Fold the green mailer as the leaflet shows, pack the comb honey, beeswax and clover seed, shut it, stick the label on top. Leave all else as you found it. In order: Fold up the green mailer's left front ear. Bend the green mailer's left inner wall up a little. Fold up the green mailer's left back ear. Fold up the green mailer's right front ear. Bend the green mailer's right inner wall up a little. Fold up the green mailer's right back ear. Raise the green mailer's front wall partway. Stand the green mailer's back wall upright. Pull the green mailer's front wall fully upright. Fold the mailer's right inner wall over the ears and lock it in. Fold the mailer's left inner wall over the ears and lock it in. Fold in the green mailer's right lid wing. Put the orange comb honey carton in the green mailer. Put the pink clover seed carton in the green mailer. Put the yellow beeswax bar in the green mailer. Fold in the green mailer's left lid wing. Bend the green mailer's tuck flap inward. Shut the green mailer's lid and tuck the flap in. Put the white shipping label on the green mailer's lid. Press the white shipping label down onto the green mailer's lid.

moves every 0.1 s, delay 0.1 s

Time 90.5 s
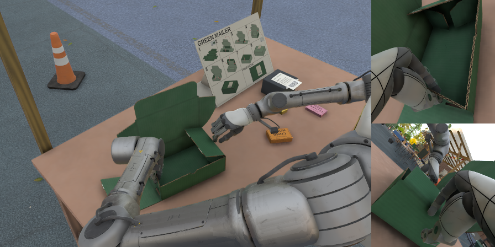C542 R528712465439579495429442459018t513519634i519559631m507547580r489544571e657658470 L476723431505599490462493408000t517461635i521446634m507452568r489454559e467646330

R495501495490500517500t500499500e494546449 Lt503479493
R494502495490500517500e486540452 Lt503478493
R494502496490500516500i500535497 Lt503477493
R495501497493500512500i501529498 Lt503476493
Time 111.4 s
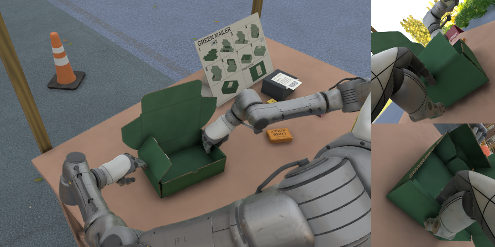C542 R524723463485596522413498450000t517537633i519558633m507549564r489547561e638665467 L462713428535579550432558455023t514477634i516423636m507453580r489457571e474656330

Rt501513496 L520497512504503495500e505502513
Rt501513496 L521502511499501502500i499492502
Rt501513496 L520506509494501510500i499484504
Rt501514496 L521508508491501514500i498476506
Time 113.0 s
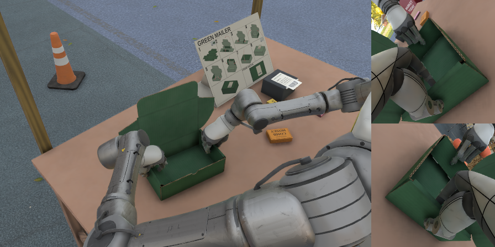C542 R524723463486596522413499450000t516537633i519558633m507550565r489547561e638665467 L474719434493596526413507451015t515472633i517428635m507453575r489456566e469650329

R503506501t501513496i501491496 Lt500489498i501508499
Rt501513496 Lt500488497i501509498m500499498r500499498
Rt501513496 L501501500500500500500t500486497i501510498m500499498r500500498
Rt501513495 Lt501484496i501511497m500499498r500499498
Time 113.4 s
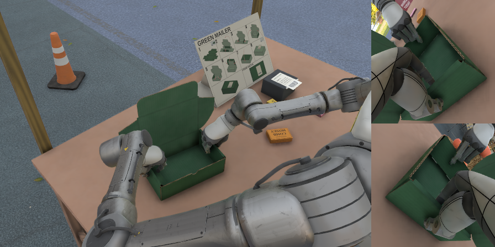C542 R524723463486596522413499450000t516537633i518558633m507550565r489547561e638664467 L473720434490597524413504451011t515469633i517431635m507452571r489454563e469649329

Rt501513495 L502501500t501484495m500500498
Rt501513495 Lt500484495m500500498r500499499
Rt501513496 L503501500500500500500t500482494i501510497m500500499
Rt501513496 L503501500t501481494i502510497m500500501r500501500
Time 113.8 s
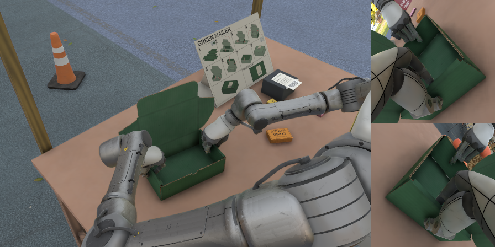C542 R524723463486596522413499450000t516537633i518558633m507550565r489547561e638664467 L473720434490597524413503451007t516467633i517435634m507452569r489453561e469649329

Rt501513496 L503502500499500501500t501481494i502511497r500501501
Rt501513496 Lt501480493i502510496
Rt501513496 L503501500499500501500t501478493i501512496
Rt501513496 L503502500499500501500t501477492i501511496
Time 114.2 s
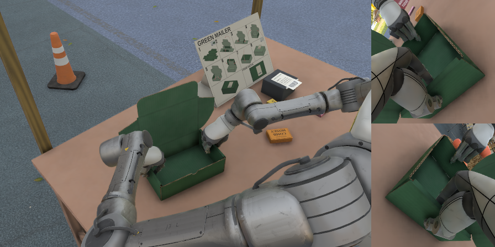C542 R524723463486596522413499450000t516537633i518558633m507550565r489547561e638664467 L472720434488597523413501451003t516464632i518439633m507452570r489454562e469649329

Rt500514496 L503502500499500501500t501476491i501512496
Rt500514496 L504502501499500501500t501476490i502512495
Rt500513496 L503502501500500500500t501475490i502513495r500500499
Rt500513496 L502501500502500495500t501475489i502514494m500500499
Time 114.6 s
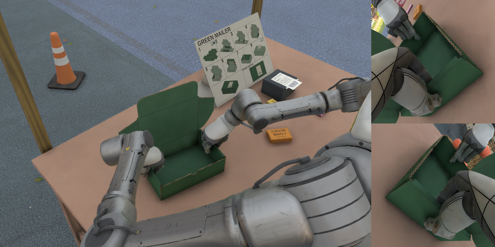C542 R524723463486596522413499450000t516537633i518558633m507550565r489547561e638664467 L471720433486597522413499450000t517461632i518441633m507452570r489454562e468649330

Rt500513495 L502501499505500491500t502474489i503515494r500499499
Rt500513495 L501501499506500489500t501474488i503517492
Rt500513496 L501501499506500489500t501474488r500499499
Rt500513496 L501501500506500489500t501474488m500500499
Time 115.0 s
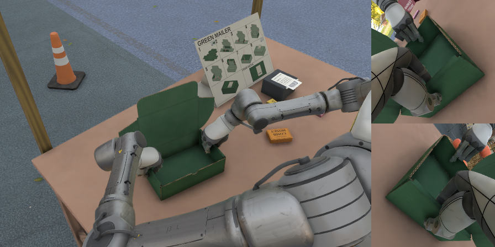C542 R524723463486596522413499450000t516537633i518558633m507550565r489547561e638664467 L471720433495596527413509451000t517460632i518441633m507452569r489454561e469650328

Rt500513496 L502501500506500488500t501474489
Rt500513496 L502500499506500488500t501475489i504518492
Rt500513496 L502500499506500488500t501476490
Rt500513496 L502500499506500489500t501476489i502519491
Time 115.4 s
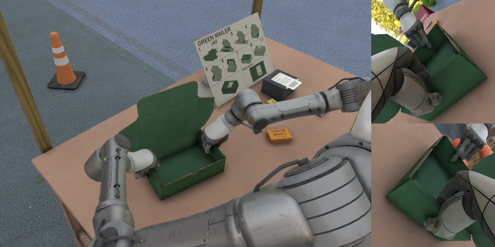C542 R524723463486596522413499450000t516537633i518558633m507550565r489547561e638664467 L471720433509593535416526452000t517459631i519440634m507452568r489453560e471653328

Rt500514496 L502500499506500490500t501476490i496520490
Rt500514496 Lt501477490
Rt500513496 Lt502477490
Rt500513495 L503499502t501478490i504520490
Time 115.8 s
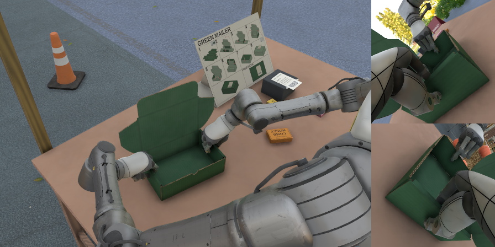C542 R524723463486596522413499450000t516537633i518558633m507550565r489547561e638664467 L471720433520589542420539454000t517458631i517439634m507452568r489453560e474656329

Rt500513495 Lt501478490
Rt500513495 L503500502499500500500t501478490
Rt500513496 L504501502496500505500t501477490
Rt500513496 L505502503494500511500t501478490e493490500
Rt500513496 L506504503493500514500t501479491i502521490
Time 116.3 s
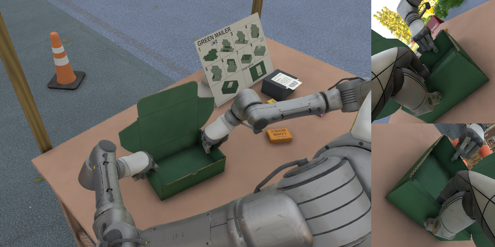C542 R524723463486596522413499450000t516537633i518558633m507550565r489547561e638664467 L470720433517590539419536454000t517458631i519439634m507452568r489453560e473655330

Rt500513496 L506505503492500514500t501478491
Rt500514495i502490496 L506507503491500514500t501478491
Rt500515495 L506508502491500514500t501478490
Rt500514495 L506510502492500514500t501479491i498522489
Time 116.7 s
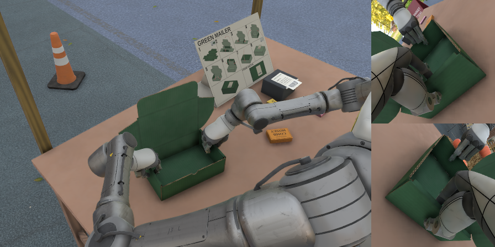C542 R524723463486596522413499450000t516537633i518558633m507550565r489547561e638664467 L471721433498596529414513451000t517458631i524440634m507452568r489453560e469650329

Rt499514495 L506511502493500512500t502478491
Rt499514496 L504513501497501505500t502478491
Rt499514496 L501515501500500499500t502477491
Rt499514496 L500516500502500496500t502475490
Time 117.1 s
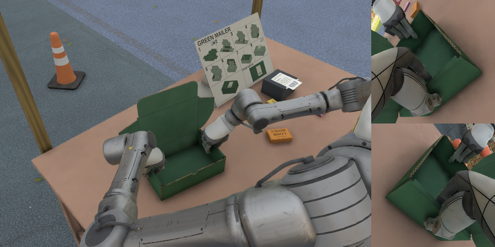C542 R524723463485596522413498450000t516537633i518558633m507550565r489547561e638664467 L472721433484596521413496451000t517462632i519443632m507452568r489453560e468648331

Rt499514495 L499517500502500496500t502475489
Rt499514495 Lt502474489
Rt499514495 Lt502474489
Rt499514496 Lt502474490
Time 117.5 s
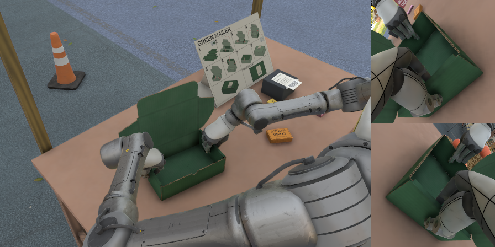C542 R524723463485596522413498450000t517538633i518558633m507550566r489547561e638664467 L472722434487596524413501450000t517463632i519444631m507451567r489453560e469649330

Rt499514496 Lt502474490
Rt499514495 L499515499t502478492i502515494m500500501
Rt499514495 L498516499t501482494i501510496
Rt499514495 L497516498t501486496i501507498
Rt499514495 Lt501488497i501505499
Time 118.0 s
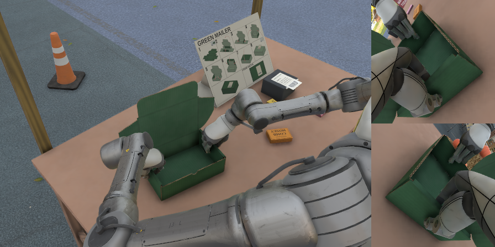C542 R524723463485596522413498450000t517538633i518558633m507550566r489547561e638664467 L472723434487596524413501450000t517463632i518443632m507450566r489453560e469649331

Rt499514496 Lt500490497i500504499
Rt499513496 L497515498499500498500t500490497i500503499
Rt499513496 Lt500491498i500502499
Rt499514495 L497514497t500491498
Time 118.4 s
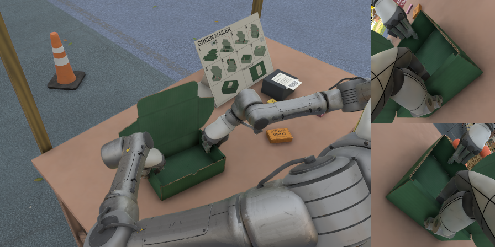C542 R524723463485596522413498450000t517538634i518559634m507550566r489547561e638664467 L472723434487596523413500451001t516464633i518443632m507450565r489453560e469649331

Rt499514495 Lt500491498i500501500
Rt499514495 Lt500492498
Rt499513495 Lt500492498i500501500
Rt499513495 Lt500492498
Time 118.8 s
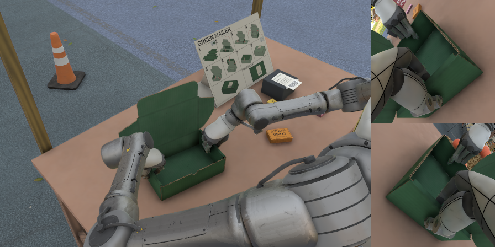C542 R524723463485596522413498450000t517538633i518559634m507550566r489547561e638664467 L472723434487596523413500451002t516465633i518442633m507450565r489453560e469649331

Rt499513495 Lt500492498
Rt499514496 L496514497t500493498i500501499
Rt499514496 L494517495t500493499i500500499
Rt499514496 L493518494t500494499i500499500
Rt499514495i502488496 L492519494t500494498
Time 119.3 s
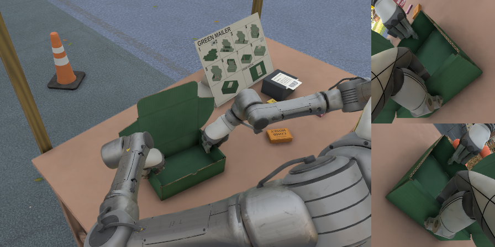C542 R524723463485596522413498450000t517538633i518559634m507550566r489547561e638664467 L472723434487596523413500451003t516465633i518441633m507450565r489453560e469649331

Rt499514495i502487495 Lt500494498
Rt499514495 Lt500494499
Rt499514495 Lt500494499
Rt499514495i502486495 Lt500494499
Rt499514495 Lt500494499
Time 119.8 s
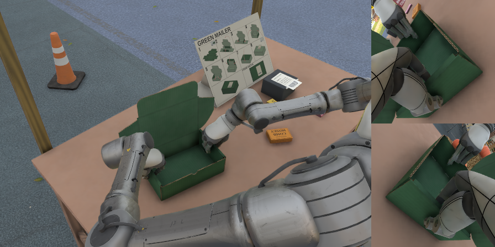C542 R524723463485596522413498450000t517538633i518559634m507550566r489547561e637664467 L472723434486596523413499451004t516465634i518439633m507451564r489453560e469649331

Rt499514495
Rt499514495
Rt499514495 L493517494499500498500t500491497i500505499
Rt499514495 L494513495498500500500t501486495i501510497
Rt499514495 L496509496497500502500t501486495
Rt499515495 L498505497497500504500t501485495i502510496
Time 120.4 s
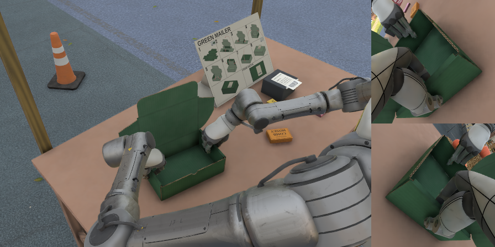C542 R524723463485596522414498450000t517538634i518558634m507550566r489547561e637664467 L472723434484596522413496451002t516464633i518440633m507451564r489453560e469649331

Rt499515495 L500501498497499504500t501486496e497496503
Rt499515495 L502497500496499505500t501487496i502511496
Rt499516495 L503494500497500505500t501487496
Rt501516495i501488495 Lt501487496
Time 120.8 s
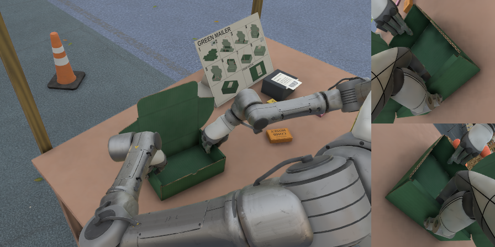C542 R524723463485596522413498450000t516538634i519558634m507550565r489547561e638664467 L471722434476596516414487451000t517462633i518441633m507451566r489453560e467647332

Rt501516495 Lt501487496
Rt501516495 Lt501486495i502511496
Rt501516495 L502500499t501486495
R502506500t501516495 Lt502481493i503516494
Rt501516495 Lt503472488i504524488
Rt501516495 L502500500499500500500t503471487
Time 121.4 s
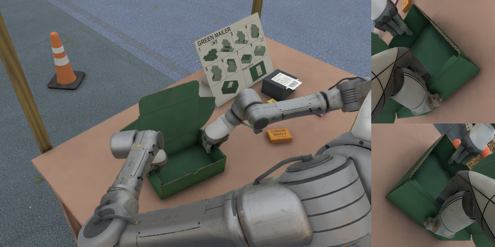C542 R524723463485597522413498450000t516538634i518558634m507549566r489547561e639664467 L472722434475596516414486451000t517462633i519441634m507451566r489453560e467646332

Rt501516495 Lt503470487i503525487
Rt501516495i502488495 L501499499501500499500t503470487
Rt501516495 L500499499503500494500t503470487
Rt501516495 L499499498505500490500t504470486
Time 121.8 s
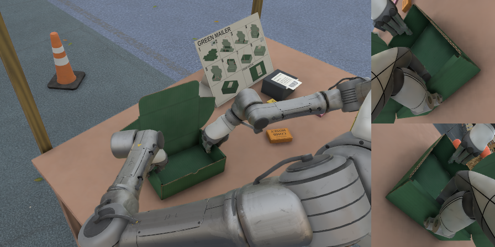C542 R524723463485597522413498450000t516538634i518558634m507549566r489547561e639664467 L472721434476596516414486451000t517462634i519442634m507451567r489453560e467646332

Rt501516495 L498499498507500488500t504470487i504523488
Rt501516495 L498499497508500486500t503472488i503520490
Rt500516495 L498498497508500485500t504469486i504523488
Rt500516495 L497498498508500485500t504469486
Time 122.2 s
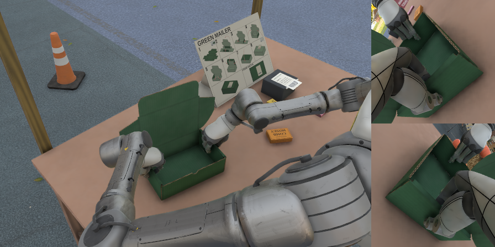C542 R524723463485597522413498450000t516538634i518558634m507549566r489547561e638664467 L472721433491597524413504451000t516462634i518443634m507449567r489453560e468648330

Rt500516495 L497498498509500486500t504468486
Rt500516495 L497499498509500485500t504468486
Rt500516495 L497499498508500485500t504468486
Rt500516495 L497499498508500485500t504468486
